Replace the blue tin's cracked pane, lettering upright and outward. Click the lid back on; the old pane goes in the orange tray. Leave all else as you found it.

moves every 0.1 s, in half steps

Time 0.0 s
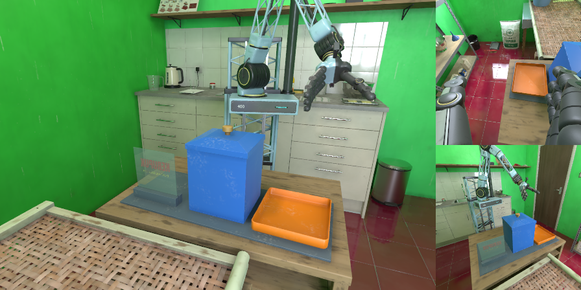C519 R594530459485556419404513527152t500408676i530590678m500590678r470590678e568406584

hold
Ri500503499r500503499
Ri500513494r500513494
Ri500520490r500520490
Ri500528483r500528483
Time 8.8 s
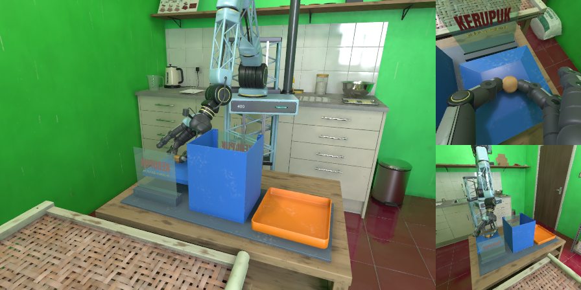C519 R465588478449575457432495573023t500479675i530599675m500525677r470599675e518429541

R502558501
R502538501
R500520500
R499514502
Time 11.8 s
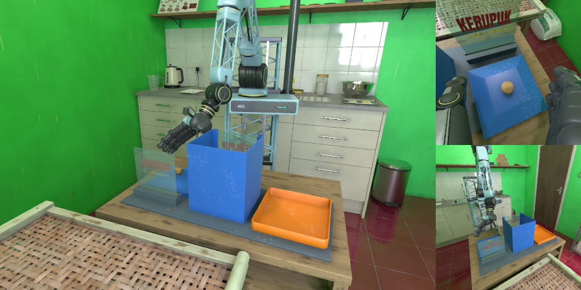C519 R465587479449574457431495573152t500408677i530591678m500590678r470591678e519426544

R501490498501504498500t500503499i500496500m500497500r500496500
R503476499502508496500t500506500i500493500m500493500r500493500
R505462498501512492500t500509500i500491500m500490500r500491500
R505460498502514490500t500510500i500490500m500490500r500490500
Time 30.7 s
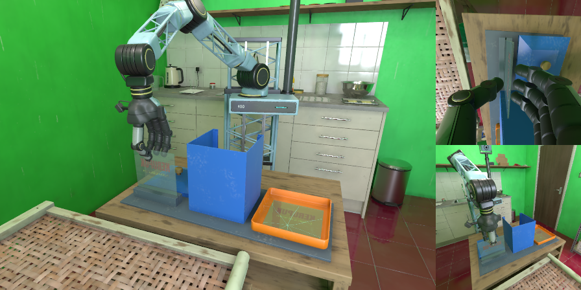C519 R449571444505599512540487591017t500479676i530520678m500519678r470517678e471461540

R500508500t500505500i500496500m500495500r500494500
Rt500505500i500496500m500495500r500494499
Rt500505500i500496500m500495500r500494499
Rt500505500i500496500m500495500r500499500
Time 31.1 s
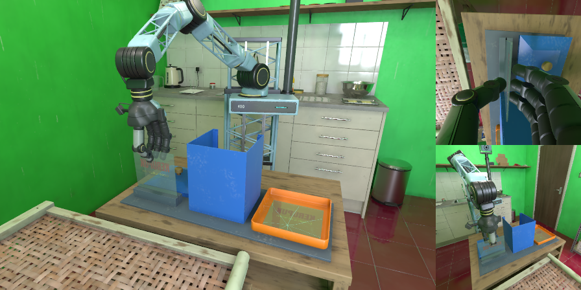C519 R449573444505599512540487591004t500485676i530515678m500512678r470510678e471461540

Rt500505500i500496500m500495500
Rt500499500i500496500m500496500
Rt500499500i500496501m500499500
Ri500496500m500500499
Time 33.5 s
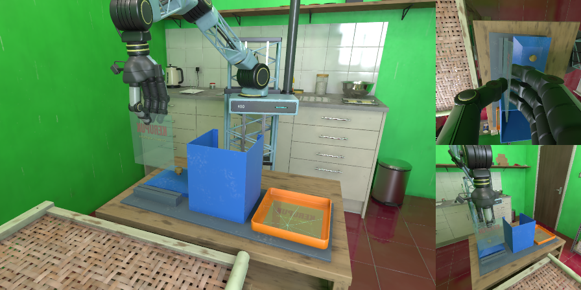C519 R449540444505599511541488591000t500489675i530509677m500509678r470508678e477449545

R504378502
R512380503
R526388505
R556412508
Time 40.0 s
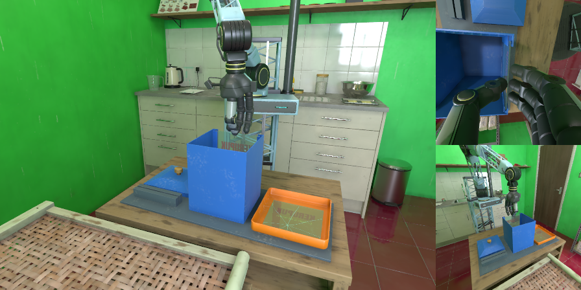C519 R516553459505599511539488591001t500486675i530511677m500511678r470511678e500428552

R500456500t500490500i500510501m500511500r500511500
R500482500t500487501i500512501m500512501r500512501
Rt500487500i500512500m500512500r500513500
R500500500t500487500i500512500m500512500r500512500
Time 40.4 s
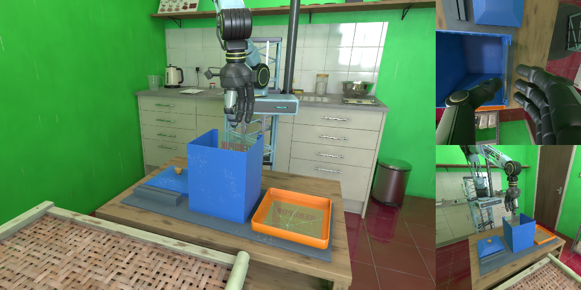C519 R516548459505599511539488591023t500476676i530522678m500522678r470522678e501426554

Ri500509500m500509500r500509500
Rm500506500
hold
Rt500496501i500506502m500504501r500506501
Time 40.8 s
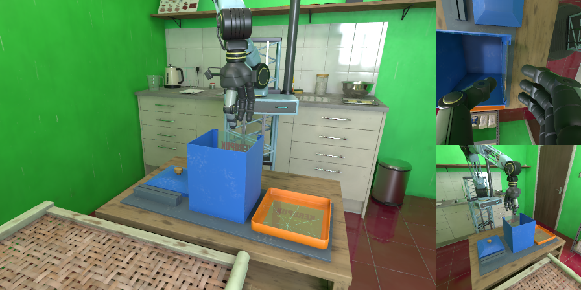C519 R516548459505599511539488591044t500465676i530533678m500533678r470532678e501426554

Rt500483505i500523504m500517504r500521503
Rt500462505i500556499m500537504r500553501
Rt500449500i500571487m500547500r500580482
Rt500457496i500561480m500541496r500568477
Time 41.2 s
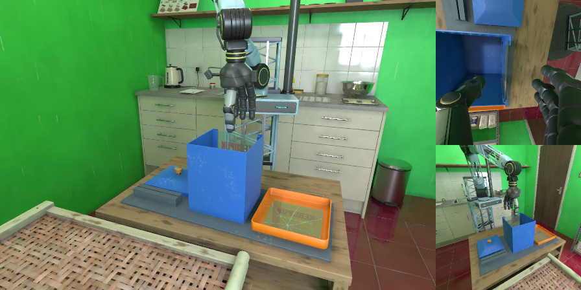C519 R516548459505599511539488591091t500443681i530570682m500558683r470568682e501426554

Rt500472494i500540479
Rt500488496i500520486m500511497r500516488
Rt500495498i500511492r500506495
hold
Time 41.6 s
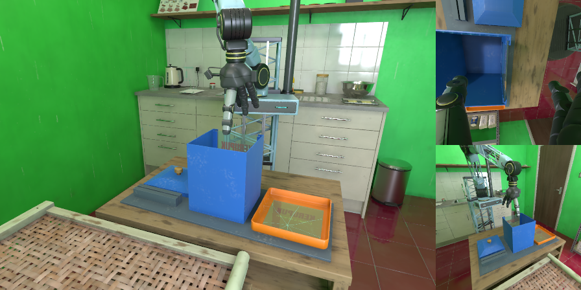C519 R516548459505599511539488591152t500409677i530623658m500590678r470623658e501426554

R492500503499498502500t500502499m500497500
R481498509499492506500t500506500m500493500
R459496519498484510500t500509500m500490500
R439494529495474515500t500510500m500490500
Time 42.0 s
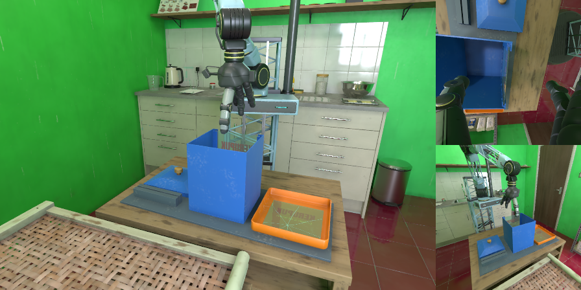C519 R513547460502599511536489593149t500413676i530625657m500585679r470625657e502425556

R424494536495468520500t500510499m500490499
R421494539494466524500t500508499m500490499
R423500535494466524500t500507500m500489500
R424506536494466524500t500506500m500489500
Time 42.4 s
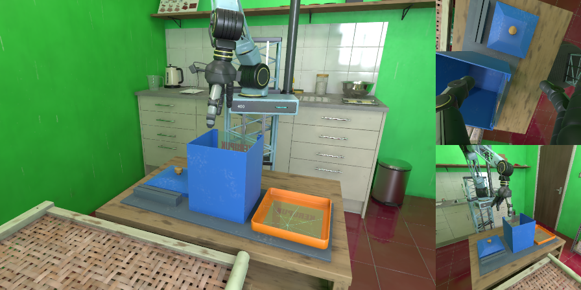C519 R496547468485599504513498599122t500424676i530625657m500570678r470625657e503420565

R430512534494466524500t500507500m500489500
R436520530494466524500t500507500m500489500
R443526529494466524500t500508499m500489500
R446536526494468524500t500508499m500488500
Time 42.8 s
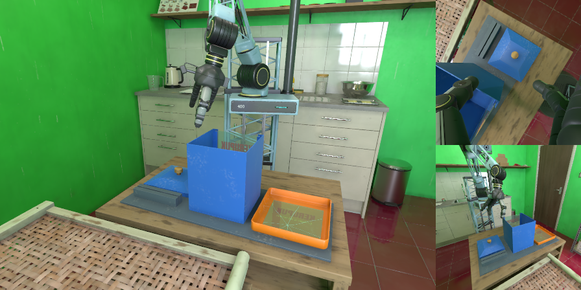C519 R482550474470595495489502599101t500432676i530625657m500556678r470625657e506416571

R454544523494466524500t500509500m500488500
R460552521494466524500t500509500m500488500
R468560518494468524500t500509500m500490500e502504486
R476562513493470521500t500510500m500495500e500510476
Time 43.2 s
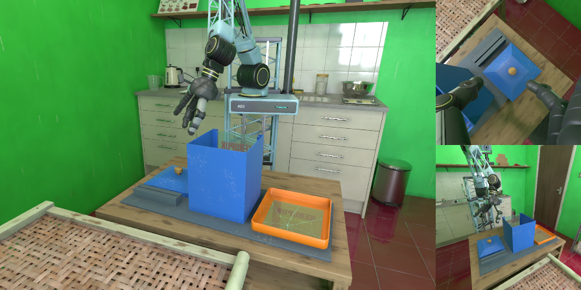C519 R474558478460590484469502595080t500440676i530625657m500544678r470625657e507416571

R482564511494472519500t500509500m500496500e507512466
R487562509494474517500t500510500m500498500e506516461
R490560507495476515500t500510500
R493560506495478515500t500504500i500499500m500493499
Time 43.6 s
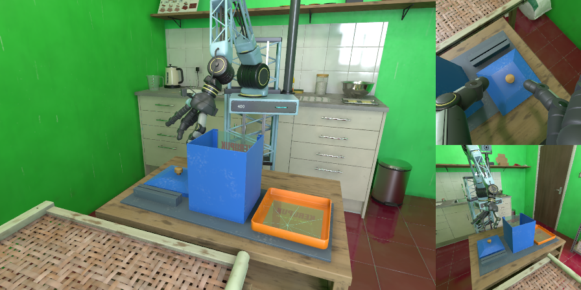C519 R470572480452583471449500586064t500452676i530625657m500539678r470625657e507419564

R492564507495478515500m500499500e448540465
R493566506495476515500t500502500m500501500e418552472
R492562503495478515500i500503497m500501500e405560477
R495554502494482513500t500510498i500502498m500487497r500497502e424554479
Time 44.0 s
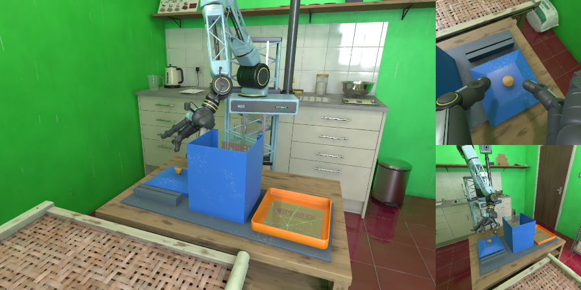C519 R468585481449577462436496577060t500455676i530619662m500538678r470625657e494428558

R499538502496486509500t500502500i500505495m500501500r500499500e450542484
R499520502498492505500t500502500i500503497r500501499
Ri500503497
hold
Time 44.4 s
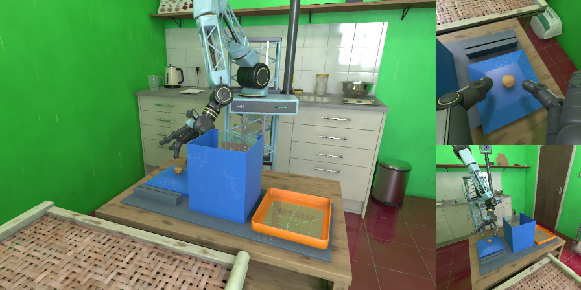C519 R468590481449574457431495572056t500458676i530618663m500538678r470625657e487433556

Ri500503497
Ri500508493m500499500
R498506499t500504500m500496500
R497512497t500505500
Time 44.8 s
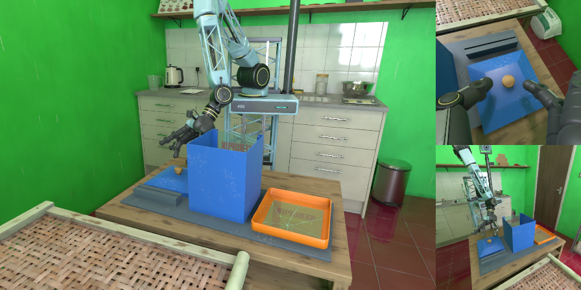C519 R468590481449574457431495573055t500459676i530619662m500537678r470625657e487433556

R493524492m500496500
R489532491t500505500m500496500
R489536491t500505500m500496500
R491534491t500505500m500496500
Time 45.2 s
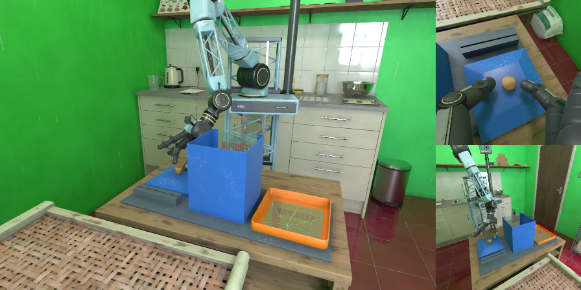C519 R466595479449574457432495573046t500464676i530622660m500533678r470625657e483439552

R496524494t500505500m500496500
R499516497t500505500m500496500
R500508500t500505500m500496500
Rt500504500m500496500
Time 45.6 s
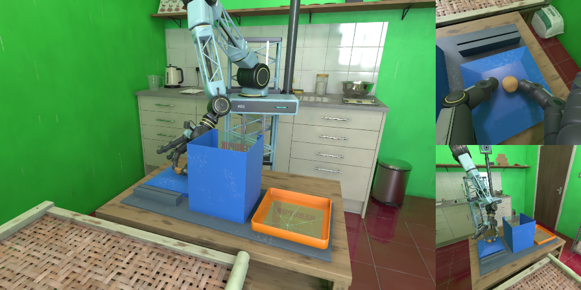C519 R466599478448574457431495573035t500470676i530622660m500528678r470625657e481442550

Rt500504500m500501500
Rt500504500
Rt500504500m500501500
Rt500504500
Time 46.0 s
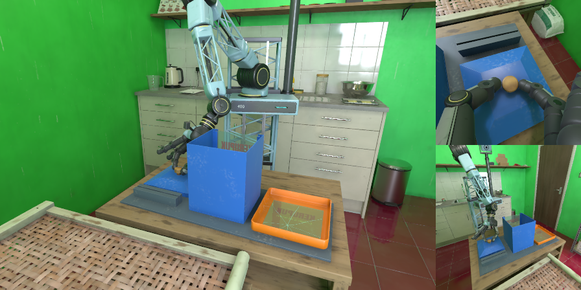C519 R466600478449574457431495573030t500475676i530622660m500529678r470625657e481442550

Rt500504500
Rt500504500
Rt500501500
Rt500507497i500501499m500487496r500497502
Rt500517493i500498501m500471489r500493506
Rt500526488i500494505m500459481r500493506
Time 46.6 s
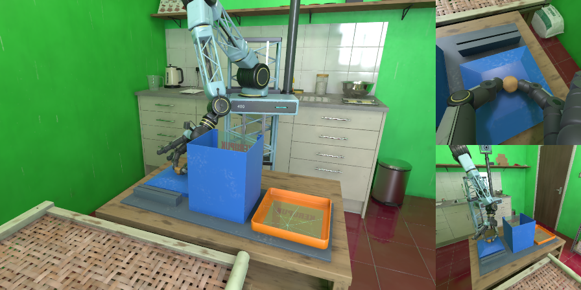C519 R466600478449574457432495573024t500479675i530618663m500526677r470621660e481442550

R500498500t500526488i500493506r500492506
R500492500t500527487i500494504m500461481r500492506
R500480500t500526488i500495503r500492506
R500452500i500495503r500492505e524460529
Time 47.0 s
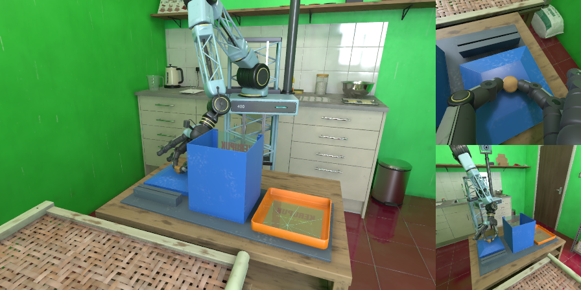C519 R465597478449574457432495573023t500479675i530610669m500526677r470612667e482441550

R500422500i500493505r500492505e544436548
R499396502i500492505r500492505e564418562
R502384501i500495503r500492505e581412567
R501378498i500500499r500492504e591414572
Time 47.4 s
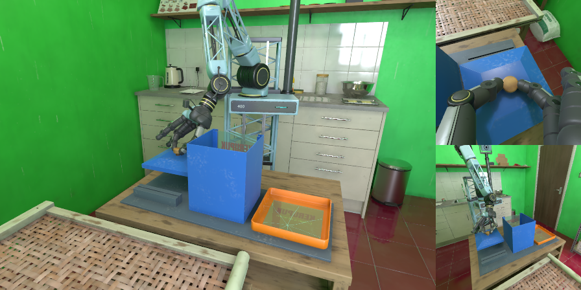C519 R466577478449574457432495573023t500479675i530602673m500526677r470602673e493426561

R501378498500502500500i500499500e596422574
R500376500i500497501r500496502e598430575
R503376499i500494503r500496502
R512380492
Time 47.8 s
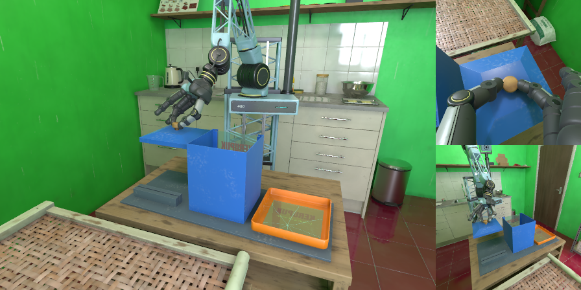C519 R466553478448574457432495573023t500479675i530599674m500526677r470596676e512412576

R523390484i500495502
R544414471
R559444461
R575476450
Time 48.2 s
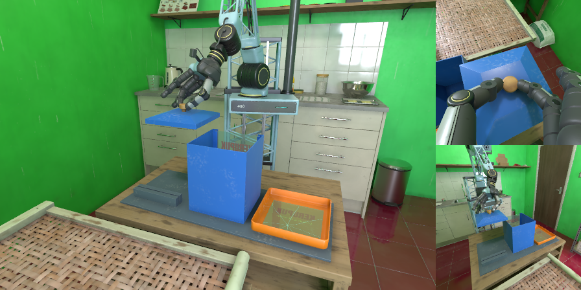C519 R475537472448574457432495573023t500479675i530595676m500526677r470595677e525406584

R581496447
R584508446500502500500e490514458
R584510446
R581512447
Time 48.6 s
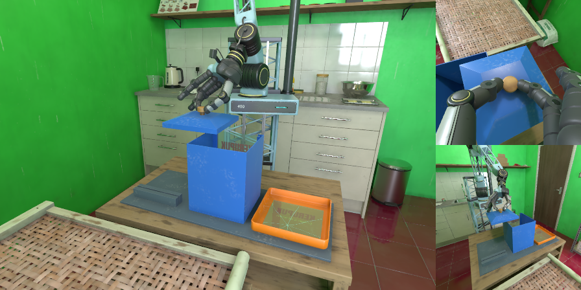C519 R490538463448574458433495574023t500479675i530595676m500526677r470595677e524409577

R580512448
R570510457
R550506468
R528502482
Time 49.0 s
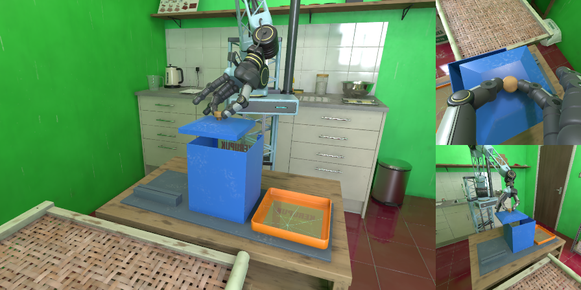C519 R504541453447574458433494574023t500479675i530595676m500526677r470595677e525412568

hold
hold
hold
hold
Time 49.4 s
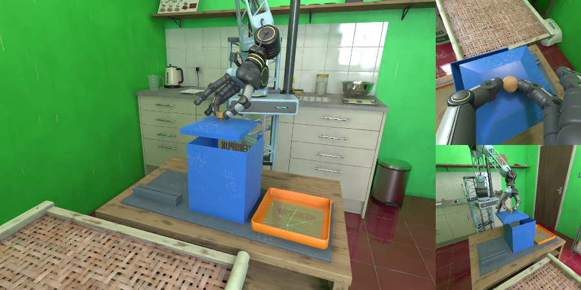C519 R505541453448574458433495574023t500479675i530595676m500526677r470595677e525412567

R503500493
R508500482
R513502466
R518502455
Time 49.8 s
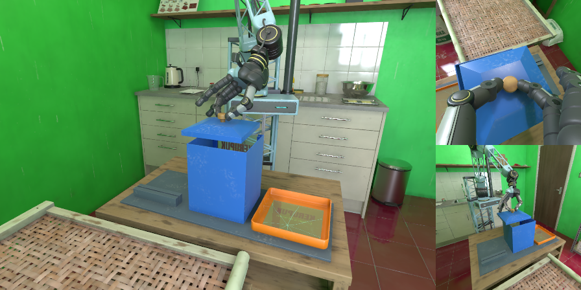C519 R506541448448574458433495574023t500479675i530595676m500526677r470595677e524414564

R519506454
R517510457
R513516471
R507520484499500502500
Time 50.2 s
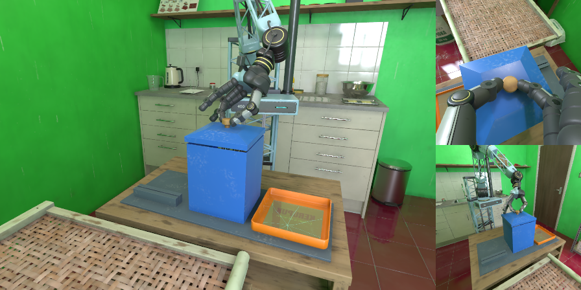C519 R509543441448574458433495574023t500479675i530595676m500526677r470595677e523418556

R502522495e490514478
R500522500
R499520502
R502518501
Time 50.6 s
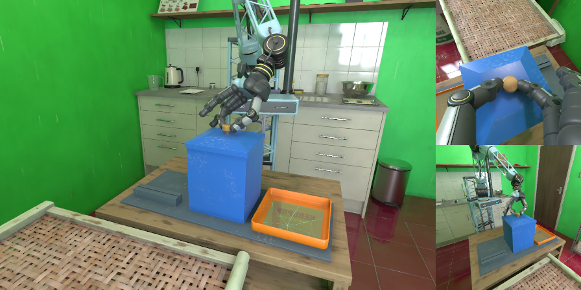C519 R510548440447574458433494574023t500480675i530595676m500526677r470595677e521420553

R502514501
R499514502
R500520500
R500524500
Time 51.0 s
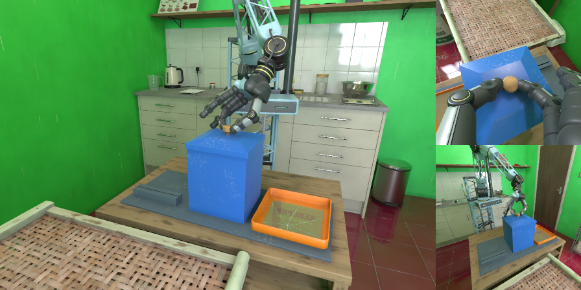C519 R510549440447573457433494574023t500480674i530595676m500526677r470595677e521421552

R498526499
R500526500
hold
hold
R499516502t500513495m500478493
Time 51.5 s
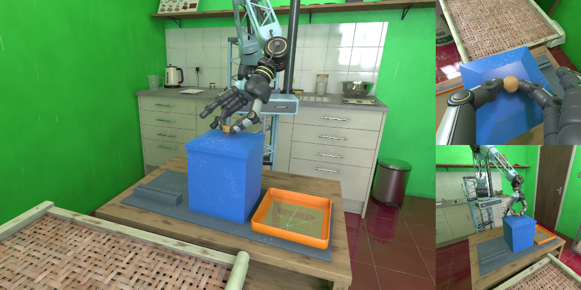C519 R510549440446573457433494574023t500481674i530595676m500527677r470595677e522421551

R499506502t500499500m500499500
R497502501m500500501
R497498501
R498492499501502498500t500499500m500499500
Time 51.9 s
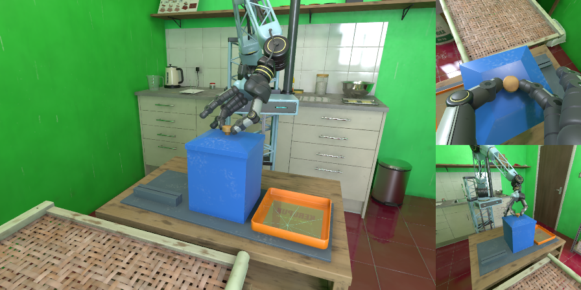C519 R510549440447574458433494574027t500478675i530595676m500529678r470595677e522421552

R498488499m500500499
R500482500t500495500i500502499m500504499r500502499
R499478502t500485501i500515492m500509500r500516491
R499476502t500482501i500520489m500513501r500517491
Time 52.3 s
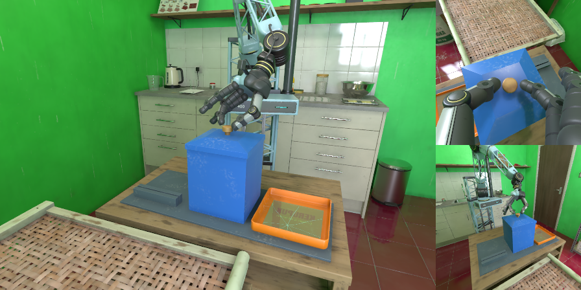C519 R510545440447574458434494575040t500471675i530603672m500534677r470603673e522419554

R500474500t500483501i500520488m500513501r500516490
R504462502t500485500i500515489m500512500r500516489
R508448506t500490500i500510492r500513490
R513436510m500504500r500510492
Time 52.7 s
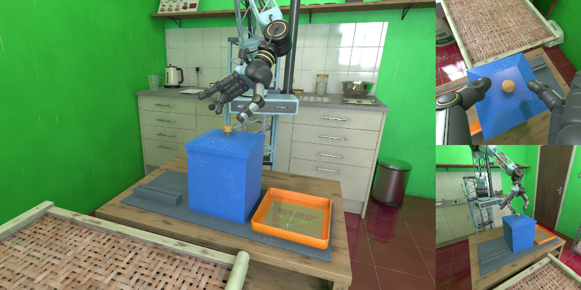C519 R511537441447574458434494574069t500455676i530621661m500547678r470622660e524416558

R518430515i500505496m500500501
R519426515m500498500r500503497e515474549
R521428516e514478548
R516444514i500502498e501486536
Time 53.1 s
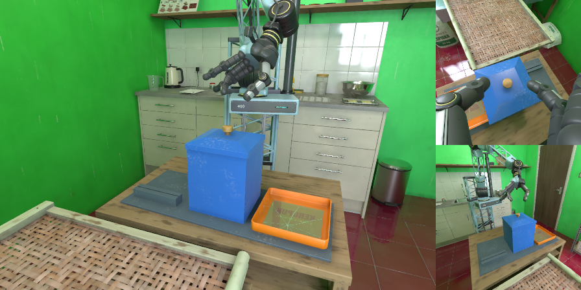C519 R514523444447574458433494574070t500453676i530623659m500546678r470622660e527411568

R511462509r500504497e483496523
R505480504e478500510
Rr500503497e487502501
Rr500501499
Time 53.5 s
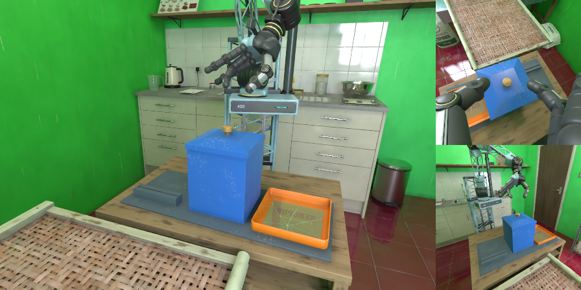C519 R515519445447574458434494575070t500453676i530623659m500546678r470625657e525411571

hold
hold
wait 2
R500502500
hold
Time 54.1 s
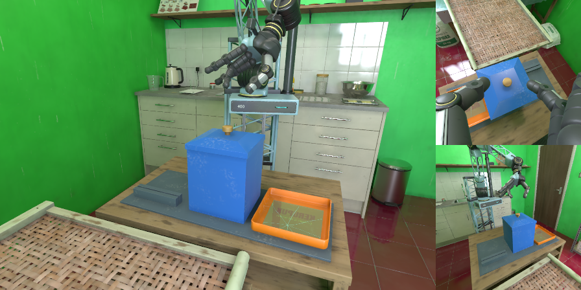C519 R515519445447574458434494575070t500453676i530623659m500546678r470625657e525411571

hold
hold
hold
hold
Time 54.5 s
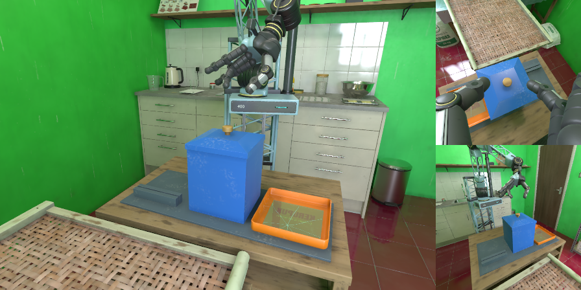C519 R516519445447574458434494575070t500453676i530623659m500546678r470625657e525411570

hold
hold
hold
hold
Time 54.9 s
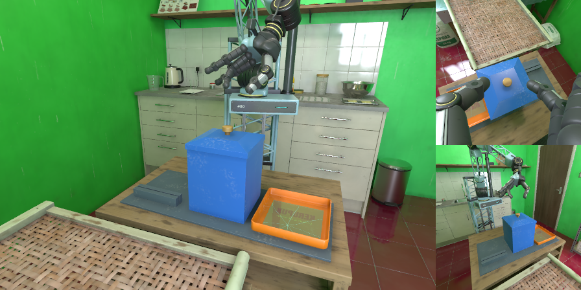C519 R516519445447574459434494575070t500453676i530623659m500546678r470625657e525411570

done
